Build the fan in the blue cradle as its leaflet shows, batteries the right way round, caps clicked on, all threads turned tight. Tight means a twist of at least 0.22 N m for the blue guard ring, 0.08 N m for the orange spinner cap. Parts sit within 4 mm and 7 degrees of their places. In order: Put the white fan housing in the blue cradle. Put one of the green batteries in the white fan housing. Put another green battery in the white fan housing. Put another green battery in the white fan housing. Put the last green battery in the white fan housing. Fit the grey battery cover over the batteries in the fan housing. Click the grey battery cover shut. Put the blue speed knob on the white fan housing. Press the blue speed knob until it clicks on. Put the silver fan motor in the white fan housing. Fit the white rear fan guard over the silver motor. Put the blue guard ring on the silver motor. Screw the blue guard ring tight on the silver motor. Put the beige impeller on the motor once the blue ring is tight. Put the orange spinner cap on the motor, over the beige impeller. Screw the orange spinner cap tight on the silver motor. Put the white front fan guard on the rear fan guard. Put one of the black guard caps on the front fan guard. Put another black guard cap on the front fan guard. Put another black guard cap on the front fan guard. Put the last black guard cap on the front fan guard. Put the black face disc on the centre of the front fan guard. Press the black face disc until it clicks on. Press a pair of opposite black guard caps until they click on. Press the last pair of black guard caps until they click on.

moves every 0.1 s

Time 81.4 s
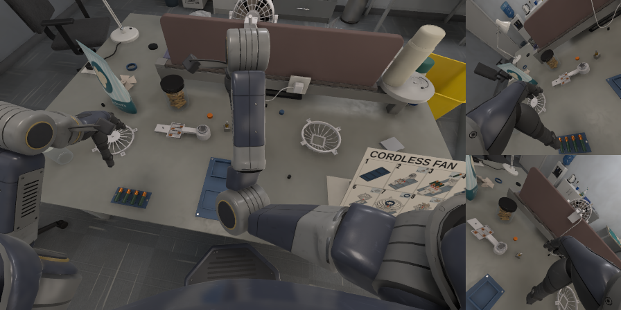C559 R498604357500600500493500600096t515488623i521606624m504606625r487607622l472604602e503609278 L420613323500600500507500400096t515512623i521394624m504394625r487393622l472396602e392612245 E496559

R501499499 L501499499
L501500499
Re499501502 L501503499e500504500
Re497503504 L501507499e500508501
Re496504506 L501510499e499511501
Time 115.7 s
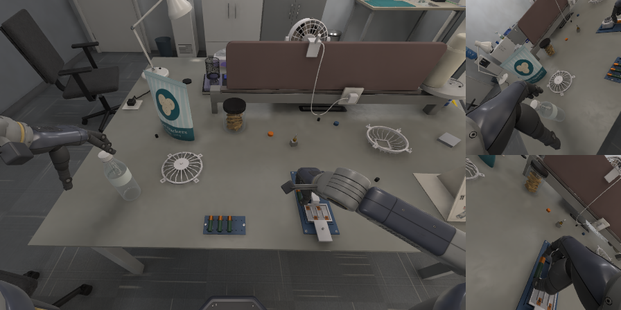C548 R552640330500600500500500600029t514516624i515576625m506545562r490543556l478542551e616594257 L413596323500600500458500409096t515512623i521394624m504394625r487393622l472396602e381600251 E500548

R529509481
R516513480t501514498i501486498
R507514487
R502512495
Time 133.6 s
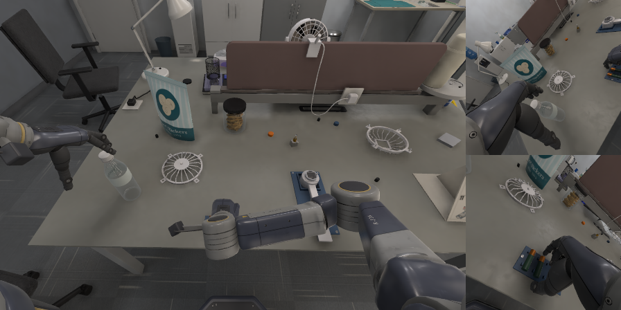C548 R488654313500600500501500600042t515508625i515586625m506543574r490540566l478539560e565604302 L414596323500600500458500409096t515512623i521394624m504394625r487393622l472396602e381600251 E500548

hold
hold
Rt500508500i500492500
Rt500501500i500498500
Rt500506500i500493500m500500498r500500499l501501499
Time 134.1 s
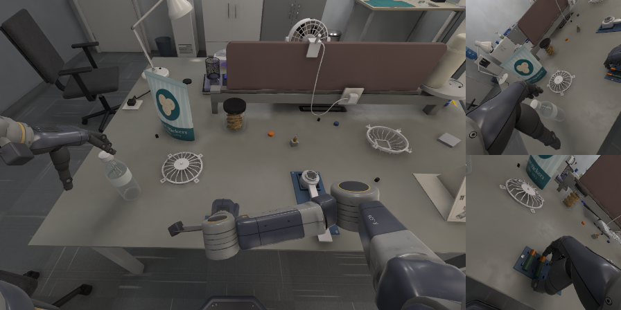C548 R488654313500600500501500600036t515511625i515582625m506543574r490540566l478539560e565604302 L414596323500600500458500409096t515512623i521394624m504394625r487393622l472396602e381600251 E500548

Ri500495500m500501500r499500500l501500500
Rt500503500i500495500m500500501
Rt500503500i500496500m500500501r500500501
Rt500504500i500498500
Rt500500499
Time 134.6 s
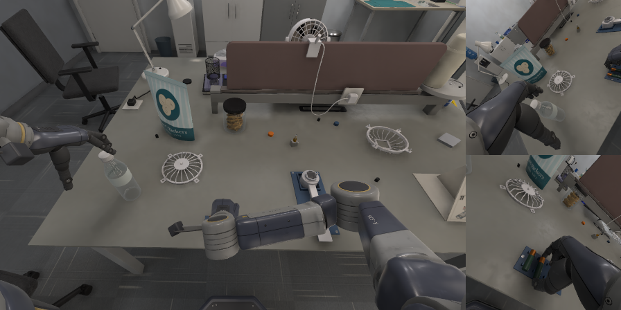C548 R488654313500600500501500600031t515514625i515577626m506543574r490540566l479539560e565604302 L414596323500600500458500409096t515512623i521394624m504394625r487393622l472396602e381600251 E500548

Rt501506499i501493499m500500499r500500499l500500499
Rt501511498i502487498m500500497r500500497l500500497
Rt501514498i502485497l501500497
Rm500500497r500500497
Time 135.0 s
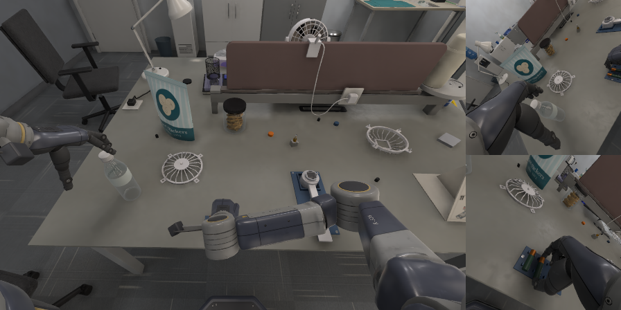C548 R488654313500600500501500600029t515515624i516575625m506544572r490540563l479539557e565604302 L414596323500600500458500409096t515512623i521394624m504394625r487393622l472396602e381600251 E500548

R501494499t501515498i501485497m500500497r500500497l501501497e499495504
R501484499m500500497
R506480501500494500500m500500497r500500497
R516483504500483500500m500500497r500500497l500500498
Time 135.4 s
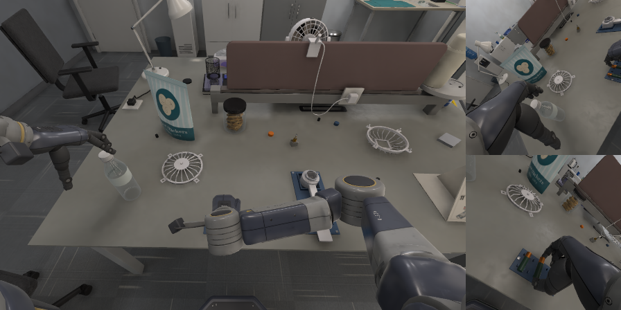C548 R489649313500600500498500600029t515515624i515575625m506544568r490540561l479540555e567601304 L414596323500600500458500409096t515512623i521394624m504394625r487393622l472396602e381600251 E500548

R525488506500474500500e554473496
R530492506500468500500m500500497r500501497l500500498e563467488
R531494506500467500500e563464480
R531495505499466500500m500500497l500501499e558457476
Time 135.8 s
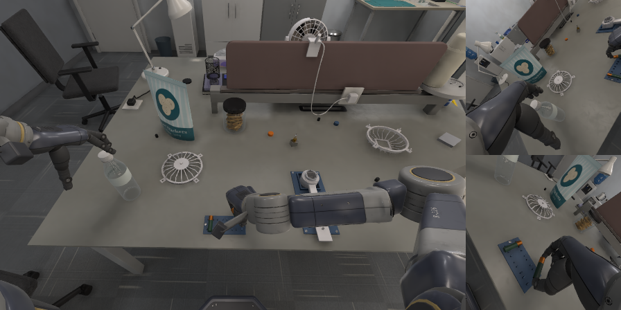C548 R500645316500600500455500589029t515515624i515575625m506544565r491541557l479540552e591588299 L414596323500600500458500409096t515512623i521394624m504394625r487393622l472396602e381600251 E500548

R531495503499466500500e548446477
R532496502499466500500m500501498r499501499l500501499e536434481
R528496501500471501500e518434488 Le500500501
R520496501500481502500
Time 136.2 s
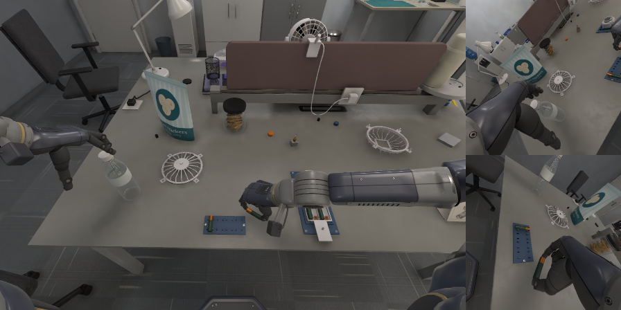C548 R514643317500600500416500555030t515515624i515575625m506545563r490542556l478541551e606562291 L413596323500600500458500409096t515512623i521394624m504394625r487393622l472396602e381600251 E500548

R514497501500487501500
R512498500499488500500e488459504
R512498500500488500500e489467502
R512498501501489500500
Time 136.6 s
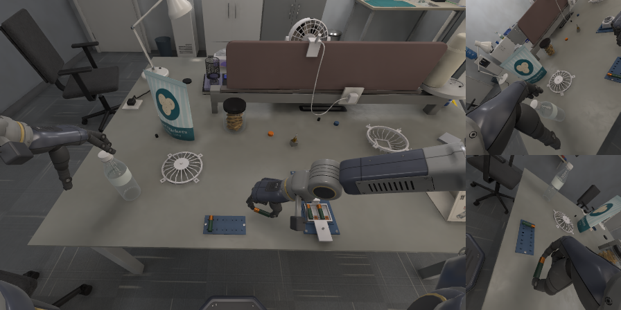C548 R519642318500600500409500541030t515515624i515575625m506545562r490542556l478541551e604545291 L413596323500600500458500409096t515512623i521394624m504394625r487393622l472396602e381600251 E500548

R515498499500486500500
R519497498499481500500
R521496498500478500500
R524496499500474500500e515534482
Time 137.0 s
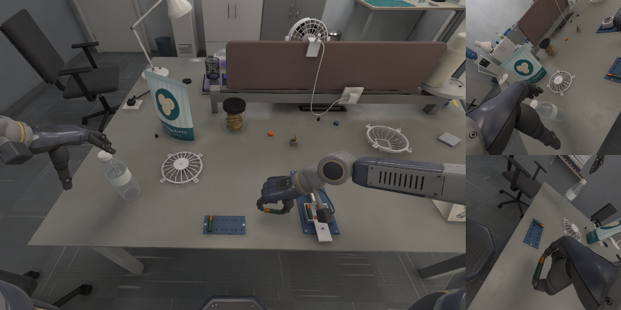C548 R528641318500600500401500512030t515515624i515575625m506545562r490542556l478541551e613558281 L413595323499600500458500409096t515512623i521394624m504394625r487393622l472396602e380600251 E500548

R528496500500469500500e507527489
R531498502500466500500e501518498
R532501502500465500500e496512506
R532501503499466500500e493508511 L500499499
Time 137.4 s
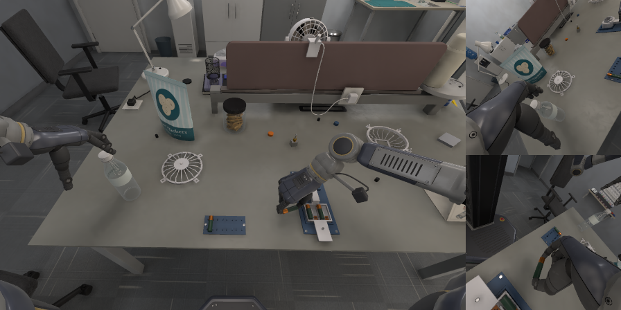C548 R541641319499600500407499463030t515515624i515575625m506545562r490542556l478541551e615567278 L413596323500600500458500409096t515512623i521394624m504394625r487393622l472396602e381600251 E500548

R532502503500466499500e490502516
R532502503500466499500e489500517
R532502503500466499500e487498519
R532502503500466499500e488495517
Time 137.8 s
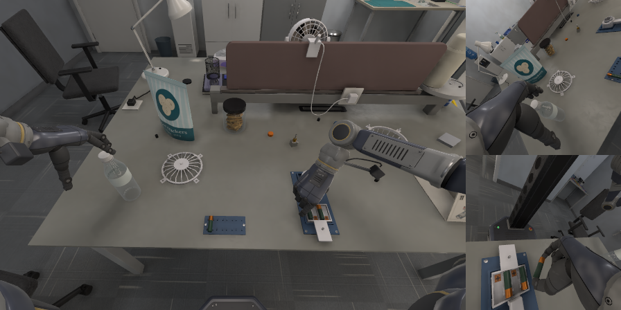C548 R555642320498600500437499422030t515515624i515575625m506545562r490542556l478541551e611568284 L413596323499600500458500409096t515512623i521394624m504394625r487393622l472396602e381600251 E500548

R532503503500466498500e488496516
R533502503501466498500e490494513
R532502503501466498500e491492511
R528503503500470498500e491494511
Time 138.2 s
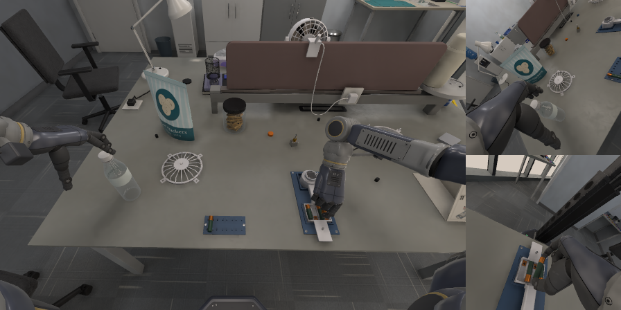C548 R567642322499600500476500403030t515515624i515575625m506545562r490542556l478541551e608565289 L413596323499600500458500409096t515512623i521394624m504394625r487393622l472396602e381600251 E500548

R521505502500476499500e493497508
R513508501500486499500e496501504
R506511500e497504503
R502509499500499499500
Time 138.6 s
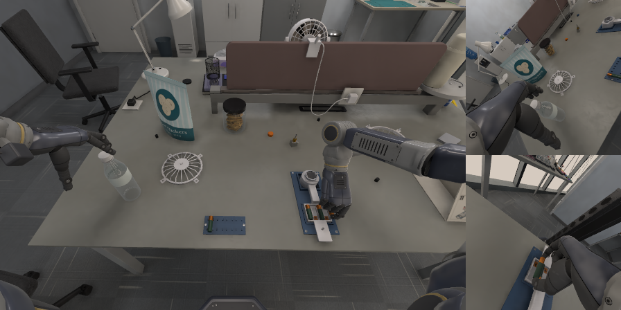C548 R573646322500600499499499400030t515515624i515575625m506545562r490542556l478541551e606565291 L413596323499600500458500409096t515512623i521394624m504394625r487393622l472396602e381600251 E500548

hold
R500500500
hold
hold
R499503499501501500500
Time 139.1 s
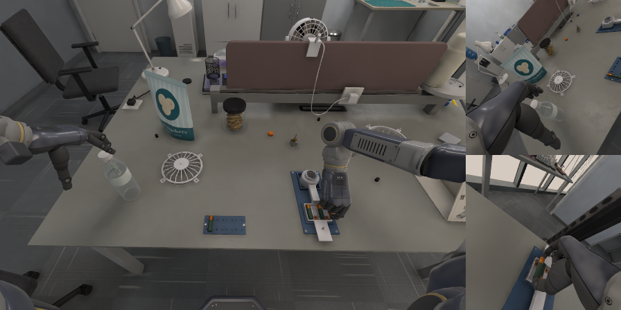C548 R573647323500600500499500400030t515515624i515575625m506545562r490542556l478541551e606566291 L413595323499600500458500409096t515512623i521394624m504394625r487393622l472396602e381600251 E500548

R497507499
R498508499501501500500
R500507499
R501506499
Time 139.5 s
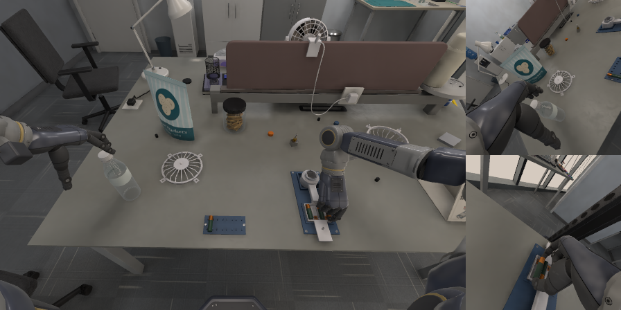C548 R573650323500600501498501400030t515515624i515575625m506545562r490542556l478541551e606568291 L413595323499600500458500409096t515512623i521394624m504394625r487393622l472396602e381600251 E500548

R500505499
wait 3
Rt501508499i501493499
Rt500499500i500499500
Rt500498500i500502500
Rt500497500i500503500
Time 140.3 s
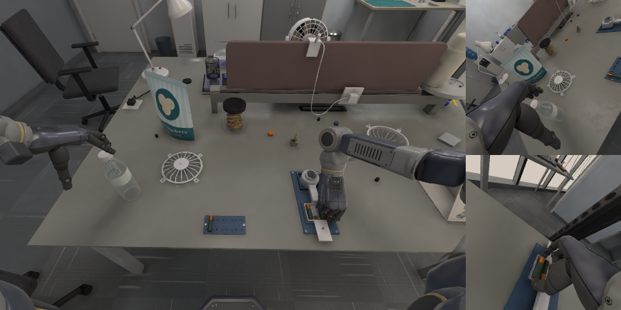C548 R573651323500600501498501400031t515514624i515576625m506545562r490542556l478541551e605569292 L413595323499600500458500409096t515512623i521394624m504394625r487393622l472396602e381600251 E500548

Rt500497500i500503500
Rt500497500i500503500
Rt500499500i500504500m500499504r500499503l500499503
Rm500498507r500499504
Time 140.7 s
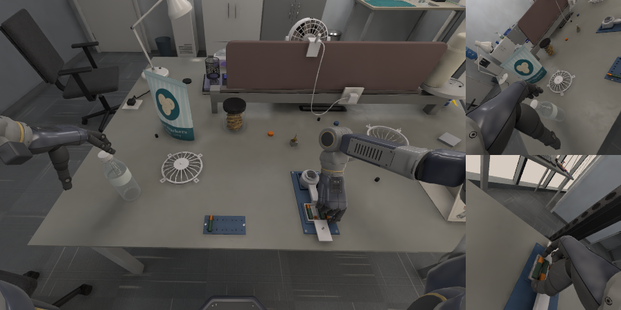C548 R573651323500600501498501400037t515511624i515580625m506544563r490542557l478541552e605569292 L413595323499600500458500409096t515512623i521394624m504394625r487393622l472396602e381600251 E500548

Rm500499509r500497505l501498504
Rr500499506l501499505
R500498499m500501505
R500495499
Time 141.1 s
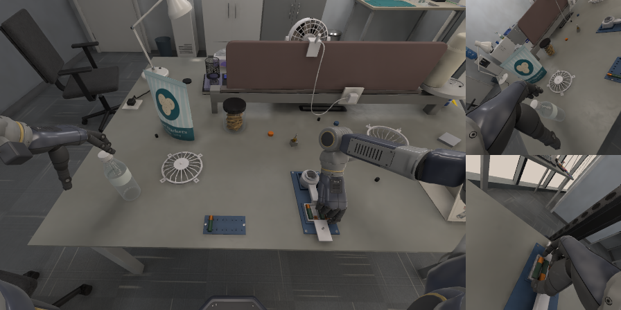C548 R572651323500600501498501400037t515511624i515582625m506543572r490540564l479539558e605568291 L413595323499600500458500409096t515512623i521394624m504394625r487393622l472396602e381600251 E500548

R500490499r500500502l500500502
R500484499
R501486499r500500501e502490498
R501493499
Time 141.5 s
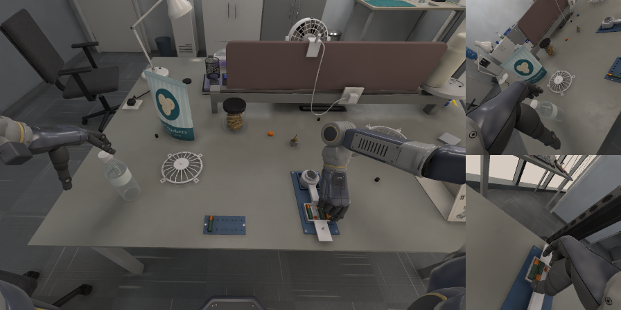C548 R573646323500600501498501400037t515511624i515582625m506544574r490540566l478539559e606566291 L413596323500600500458500409096t515512623i521394624m504394625r487393622l472396602e381600251 E500548

hold
hold
hold
R482492497t500496500i500504500
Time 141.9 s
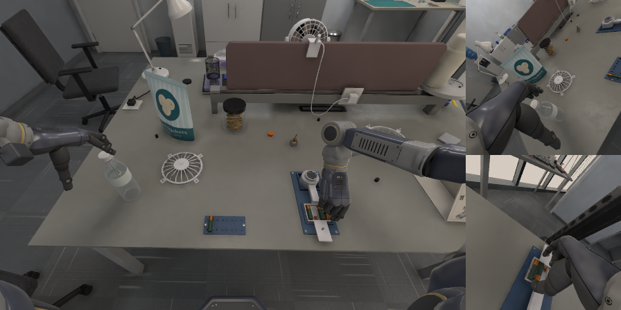C548 R573646323500600501498501400037t515511624i515582625m506544574r490540566l478539560e606565291 L413596323500600500458500409096t515512623i521394624m504394625r487393622l472396602e381600251 E500548

R464485495e490496511
R453486495500499500500e484497516
R447491495t500499500e479500520
R445493494e476502521
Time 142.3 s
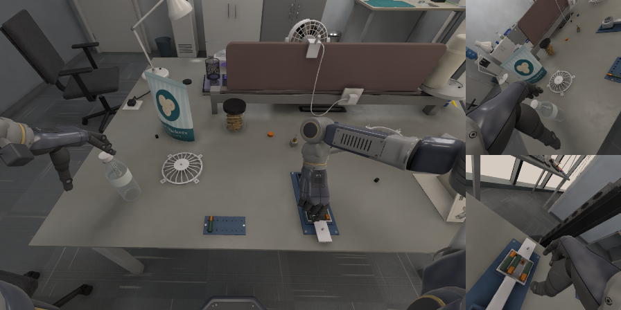C548 R553641321500600501499501400042t515507624i515586625m506544574r490540566l479539560e600564297 L413596323499600500458500409096t515512623i521394624m504394625r487393622l472396602e381600251 E500548

R446494493e474504520
R446494493e471504520
R446497493e466505521
R446500494e464507519
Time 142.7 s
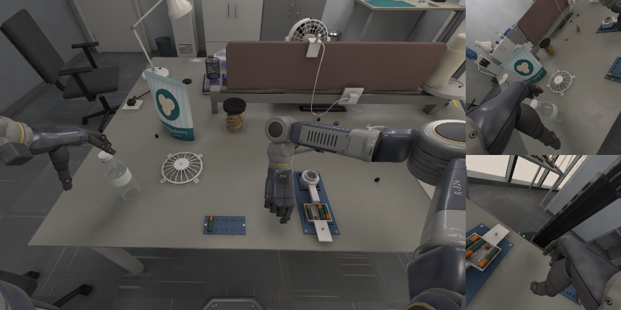C548 R529638318501600500499500400042t515507624i515586625m506544574r490540566l479539560e587565307 L413595322499600500458500409096t515512623i521394624m504394625r487393622l472396602e381600251 E500548

R446501494500499501500e460508518
R447504494e457510516
R447506494e456510513
R447507493e452509511
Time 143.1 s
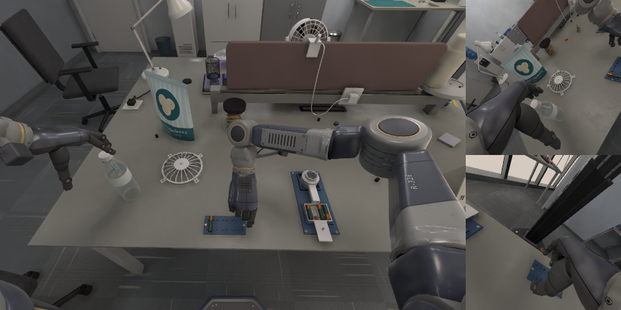C548 R509640316501600500500500400042t515507624i515586625m506544574r490540566l479539560e568570313 L413596322500600500458500409096t515512623i521394624m504394625r487393622l472396602e381600251 E500548

R448509493500500500500e451510507
R456509494e458509503
R465508495e466508500
R476505497e476506499
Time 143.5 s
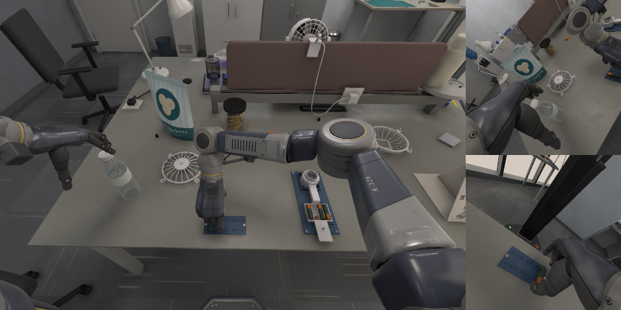C548 R486644313501600500500500400042t515507624i515586625m506544574r490540566l479539560e550573315 L414596322500600500458500409096t515512623i521394624m504394625r487393622l472396602e381600251 E500548

R485503498e484503499
R493501499
R499500499
hold
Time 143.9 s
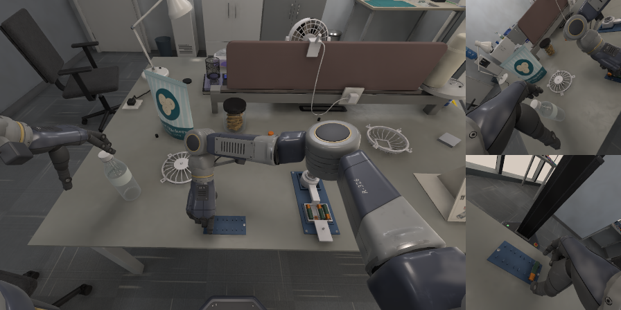C548 R481645313501600500500500400042t515507624i515586625m506544574r490540566l479539560e546574315 L414596322500600500458500409096t515512623i521394624m504394625r487393622l472396602e381600251 E500548

hold
hold
R498509500
R496517501
